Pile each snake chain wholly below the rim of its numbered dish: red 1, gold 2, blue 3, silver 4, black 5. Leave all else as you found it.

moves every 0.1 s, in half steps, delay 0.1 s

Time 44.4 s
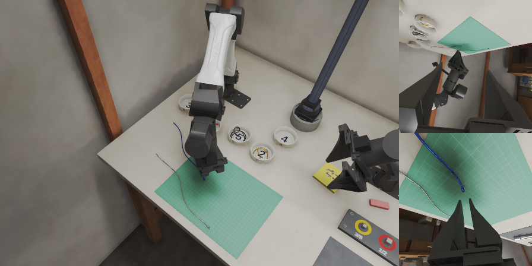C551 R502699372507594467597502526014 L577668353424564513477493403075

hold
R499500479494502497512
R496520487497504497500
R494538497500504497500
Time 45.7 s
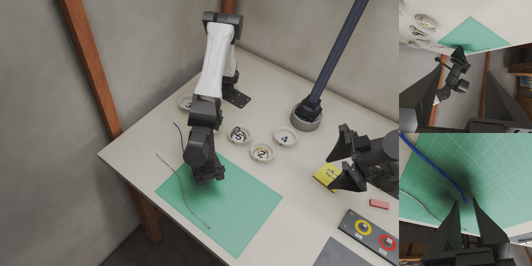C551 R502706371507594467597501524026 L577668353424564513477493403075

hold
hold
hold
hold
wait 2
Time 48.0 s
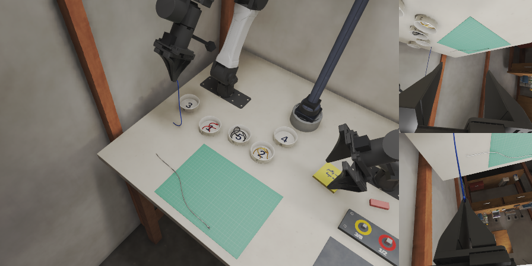C551 R478650421458580456572499430003 L577668353424564513477493403075

R511428597479566495500
R518422601469580496500
R525424605459594495500
R534446600454602492500
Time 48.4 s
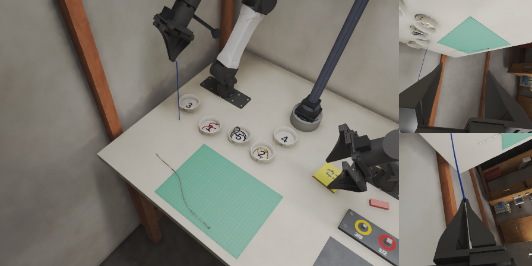C551 R478640435445575463545490411003 L577668353424564513477493403075

R540472589451602486500
R542494571452594484500
R541506552454582486500
R534516536461564488500
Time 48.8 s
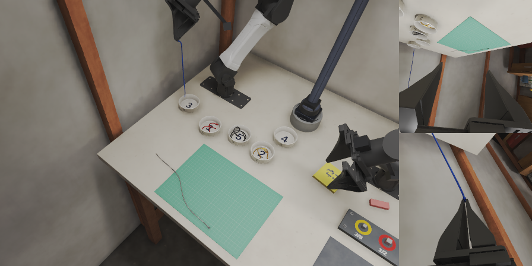C551 R481635447432569476505472404003 L577668353424564513477493403075

R529516525468548489500
R521514513478532491500
hold
hold
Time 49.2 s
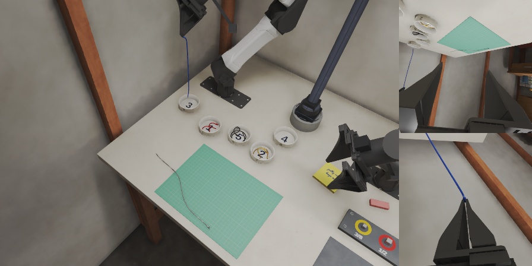C551 R484635450429568482486461409003 L577668353424564513477493403075

hold
hold
hold
hold
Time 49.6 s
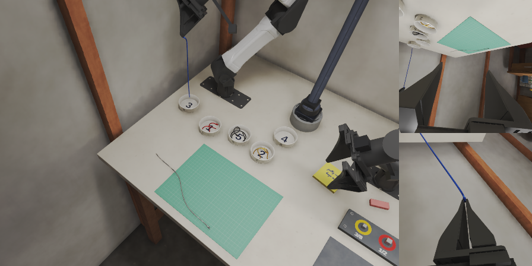C551 R484635450429568482484459410003 L577668353424564513477493403075

hold
hold
hold
hold
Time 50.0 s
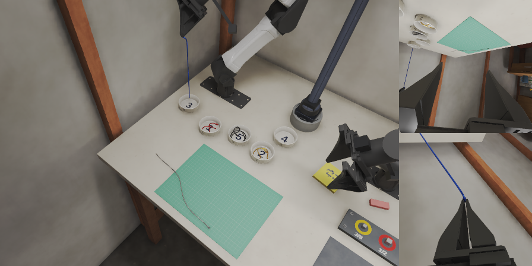C551 R484635450429568482484459410003 L577668353424564513477493403075

hold
hold
hold
hold
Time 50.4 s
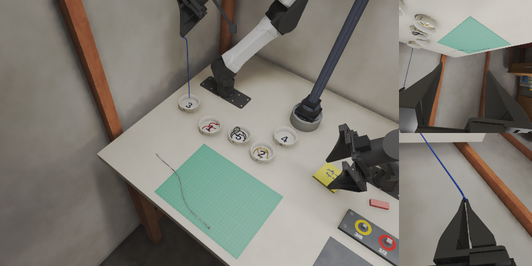C551 R484635450429568482484459410003 L577668353424564513477493403075

hold
hold
hold
hold
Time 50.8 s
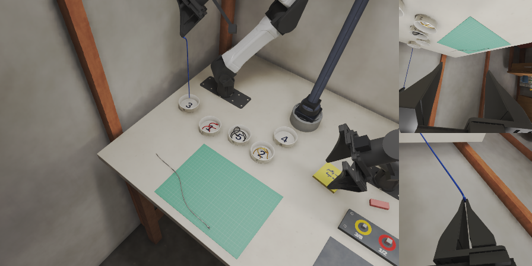C551 R484635450429568482484459410003 L577668353424564513477493403075

R507534496501498483500
R502558493504496472500
R489580488507494461500
R479598484510494455500
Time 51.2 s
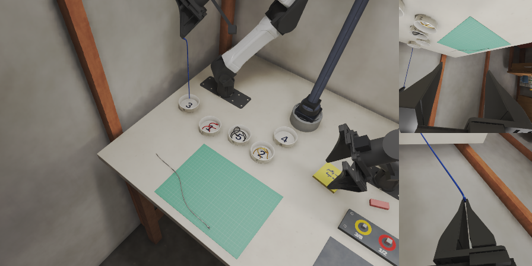C551 R484639450432571482482461410003 L577668353424564513477493403075

R484606474511488451500
R500608467513480449500
R522606474513480449500
R537604487516484450500
